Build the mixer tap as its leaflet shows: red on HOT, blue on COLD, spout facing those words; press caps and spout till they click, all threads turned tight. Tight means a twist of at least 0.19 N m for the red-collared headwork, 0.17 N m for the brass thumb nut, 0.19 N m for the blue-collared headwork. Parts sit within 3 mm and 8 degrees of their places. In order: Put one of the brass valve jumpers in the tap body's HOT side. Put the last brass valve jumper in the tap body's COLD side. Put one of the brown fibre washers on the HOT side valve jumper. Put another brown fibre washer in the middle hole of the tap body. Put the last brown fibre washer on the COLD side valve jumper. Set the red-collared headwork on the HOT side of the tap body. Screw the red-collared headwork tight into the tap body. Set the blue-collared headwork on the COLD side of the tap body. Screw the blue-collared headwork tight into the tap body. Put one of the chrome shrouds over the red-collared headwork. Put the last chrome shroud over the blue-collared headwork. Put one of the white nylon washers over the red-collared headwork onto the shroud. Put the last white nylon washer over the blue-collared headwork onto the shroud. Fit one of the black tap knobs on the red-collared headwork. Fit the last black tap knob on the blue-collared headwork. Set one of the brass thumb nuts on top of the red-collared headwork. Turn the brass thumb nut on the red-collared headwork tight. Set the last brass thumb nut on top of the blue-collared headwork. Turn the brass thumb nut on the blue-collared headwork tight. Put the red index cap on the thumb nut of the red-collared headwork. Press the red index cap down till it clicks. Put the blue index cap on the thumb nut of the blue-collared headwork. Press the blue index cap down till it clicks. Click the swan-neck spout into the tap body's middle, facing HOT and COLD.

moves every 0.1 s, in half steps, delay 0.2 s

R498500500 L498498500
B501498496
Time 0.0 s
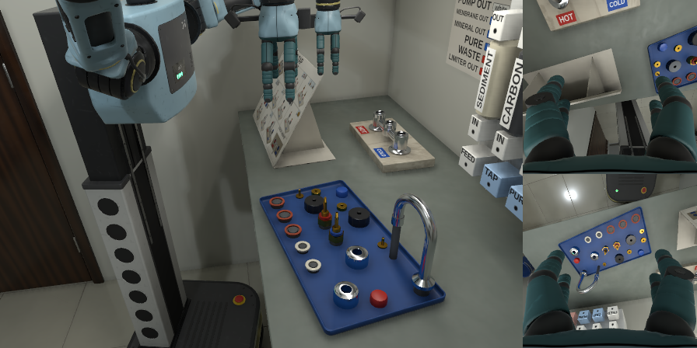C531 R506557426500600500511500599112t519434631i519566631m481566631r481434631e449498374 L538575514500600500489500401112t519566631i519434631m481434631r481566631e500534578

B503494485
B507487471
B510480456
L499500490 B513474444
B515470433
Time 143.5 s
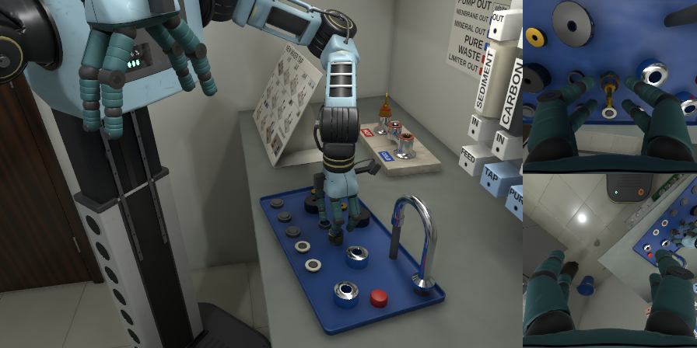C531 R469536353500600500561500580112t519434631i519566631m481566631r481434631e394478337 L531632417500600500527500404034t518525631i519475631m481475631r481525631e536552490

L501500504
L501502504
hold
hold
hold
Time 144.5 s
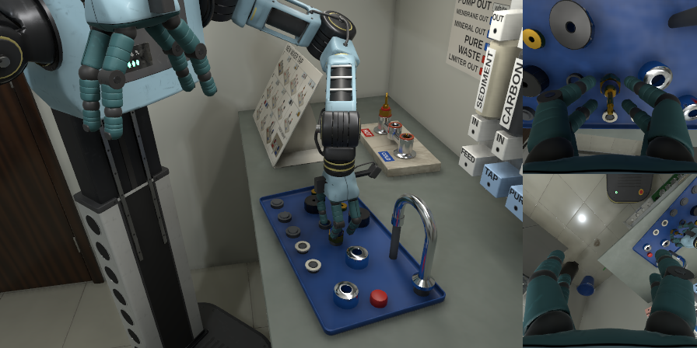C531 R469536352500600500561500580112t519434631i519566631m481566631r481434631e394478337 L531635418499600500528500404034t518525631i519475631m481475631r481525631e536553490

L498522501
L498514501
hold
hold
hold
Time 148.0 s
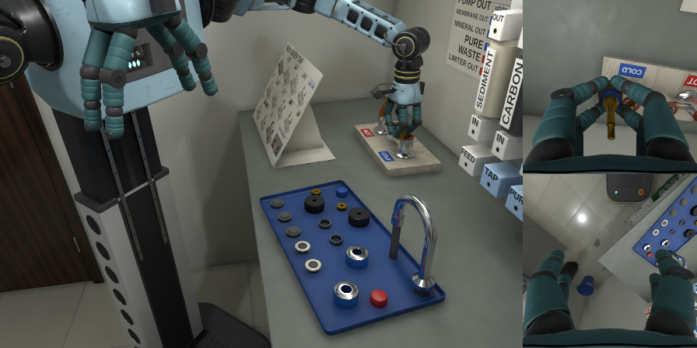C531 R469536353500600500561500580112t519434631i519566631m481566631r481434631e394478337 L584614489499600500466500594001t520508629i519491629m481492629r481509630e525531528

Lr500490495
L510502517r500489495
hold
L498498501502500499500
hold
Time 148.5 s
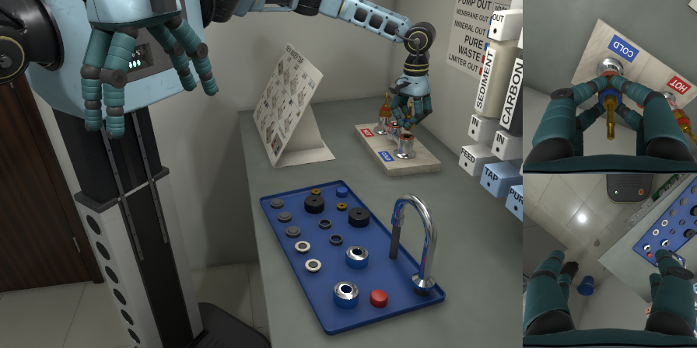C531 R469536353500600500561500580112t519434631i519566631m481566631r481434631e394478337 L592615500499600499441500581001t520508629i519491629m481492629r481509630e526532527

Lt499496498i500509496m500508496r500490496
hold
L497504497
L497516497t499495498m500509496r500489495
L496524499t499494497i500511495m500510495r500488494
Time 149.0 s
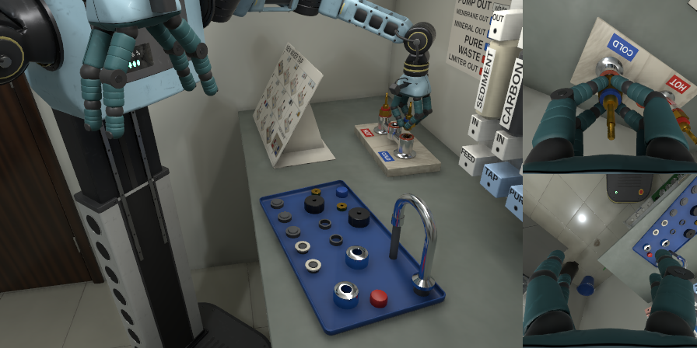C531 R469536353500600500561500580112t519434631i519566631m481566631r481434631e394478337 L592615500500600500441500581002t520509629i519491629m481492629r481509630e526532527

L496524499m500511495r500487494
L496520499
L496516499t499493497i500513494m500512494r500486493
L498512499499500498500i500514493m500514493r500485493
L498508499t499492497
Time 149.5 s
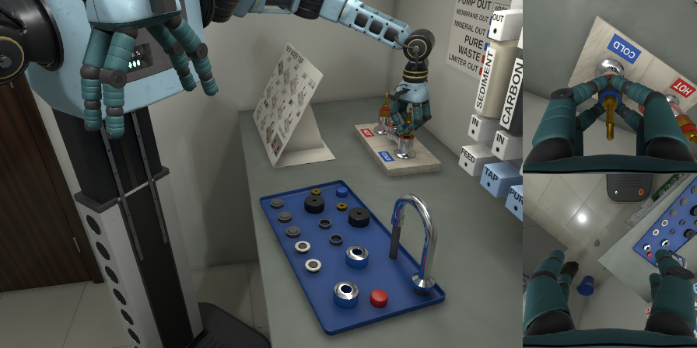C531 R469536353500600500561500580112t519434631i519566631m481566631r481434631e394478337 L592620500499600500441499581001t520508629i519491629m481492629r481509630e526534526

hold
hold
Lt499493497i500513494m500512494r500486493
Lt499494497i500511495m500511495r500487494
Lt499495498m500510496r500488495
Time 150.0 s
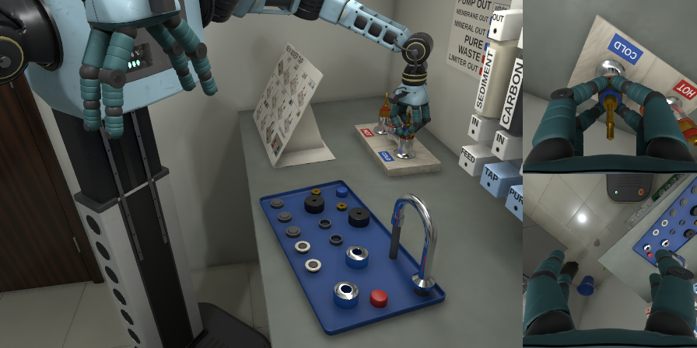C531 R469536353500600500561500580112t519434631i519566631m481566631r481434631e394478337 L592621500500600500441500581001t520508629i519491629m481492629r481509630e527535525

Li500510496m500509496r500489495
hold
L498500499500524500500t499495498i500509496r500490495
L498500499500566500500t499496498m500508496r500490496
L498500499500608500500i500508496
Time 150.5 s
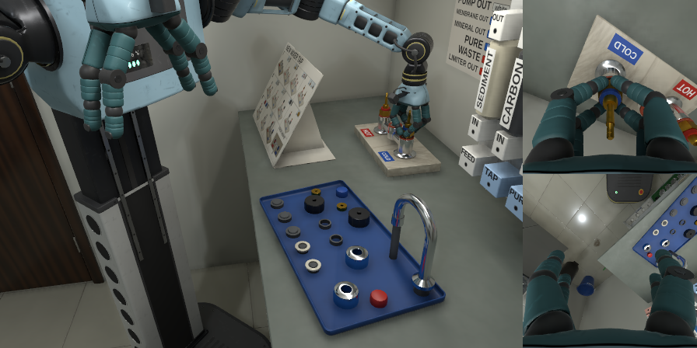C531 R469536353500600500561500580112t519434631i519566631m481566631r481434631e394478337 L592621500500600500442500581001t520508629i519491629m481492629r481509630e527535525

L498500501500634500500r500490496
L498500501500644500500i500509496m500509496r500489495e503496497
L498500501500646500500t499494497i500511495m500511495r500487494
L498498501500646500500t499493497i500513494m500512494r500486493
L498498499500648500500m500513494
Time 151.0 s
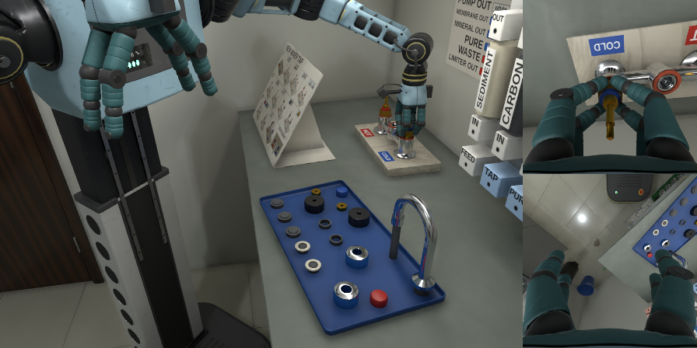C531 R469536353500600500561500580112t519434631i519566631m481566631r481434631e394478337 L592621500500600499512501599002t520508629i519490629m481492629r481509630e527535525

L498498499500648500500t499493497i500514493m500514493r500485493
L498498499500648500500m500513493
L498498499501648498500
L498498499501648498500r500486493
L498498499501648498500
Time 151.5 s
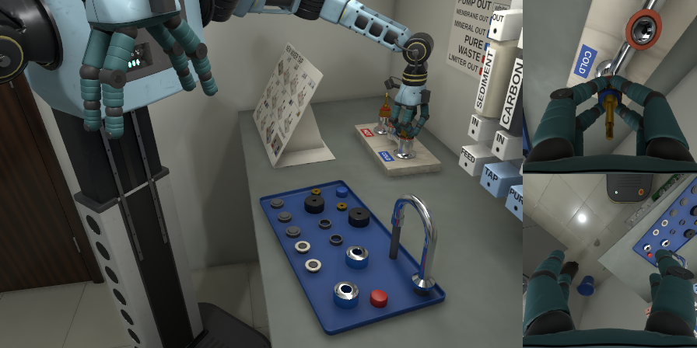C531 R469536353500600500561500580112t519434631i519566631m481566631r481434631e394478337 L592621500499600500590501544001t520508629i519490629m481492629r481509629e527535525

L500498500500648500500i500513494m500512494r500487494
L500498500500648500500
L500498500500648500500
L500498500500648500500
L500498500500648500500
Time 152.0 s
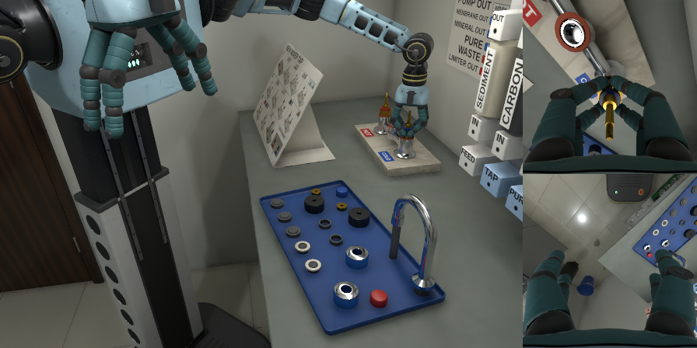C531 R469536353500600500561500580112t519434631i519566631m481566631r481434631e394478337 L592621500499600500586501449001t520507629i519490629m481492629r481509629e527535525

L500498500500648500500
L500498500498648499500
L500500500498648499500
L498500499498646499500
L498498499501646498500
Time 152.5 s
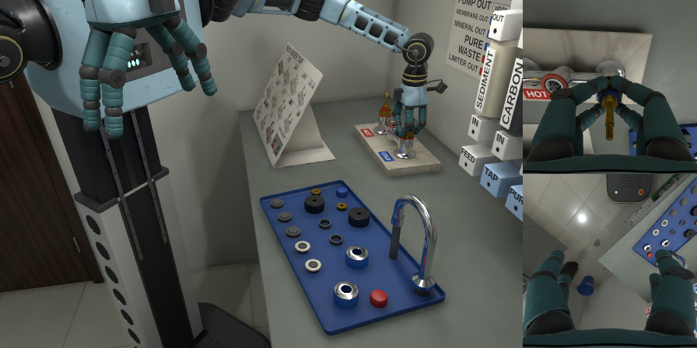C531 R469536353500600500561500580112t519434631i519566631m481566631r481434631e394478337 L592621500499600500504500400001t520507629i519490629m481492629r481509629e527535525

L498498499500648500500
L498498499500648500500t498495498i500512495m500511495
L498498499500648500500
L498498499498648499500r500487494e502496499
L498500499500648500500
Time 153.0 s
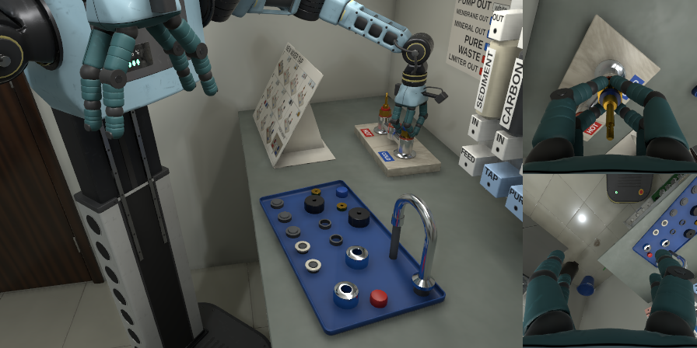C531 R469536353500600500561500580112t519434631i519566631m481566631r481434631e394478337 L592621500500600501418500442001t520508629i519490629m481492629r481509629e527535525

L498500499500624500500i500511495m500510495r500488495
L498498499500582500500t499495498r500489495
Li500510496
Lm500509496
Lt499496498i500509496r500490495
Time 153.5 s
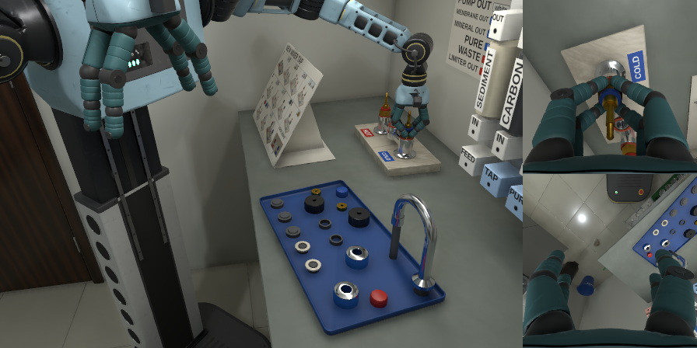C531 R469536353500600500561500580112t519434631i519566631m481566631r481434631e394478337 L592621500500600500402500521001t520508629i519491629m481492629r481509630e527535525

hold
Lm500508496r500490496
Lt499495498i500510496m500509496
Lt499494498i500511495m500511495r500487495
L497498497t499494497i500512494r500487494
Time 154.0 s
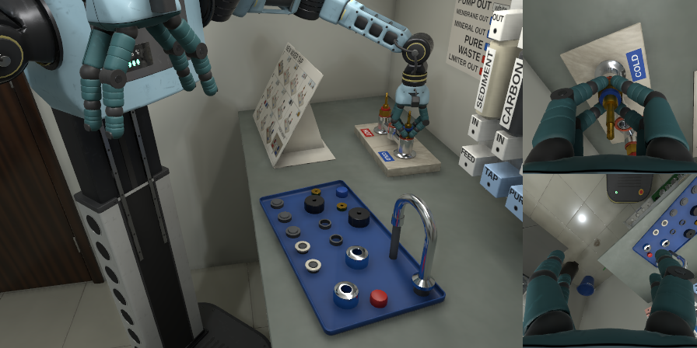C531 R469536353500600500561500580112t519434631i519566631m481566631r481434631e394478337 L592621500500600500403500524001t520508629i519490629m481492629r481509630e527535525

Li500511495
Lt499495498m500510496r500489495
Li500510496m500509496
hold
hold
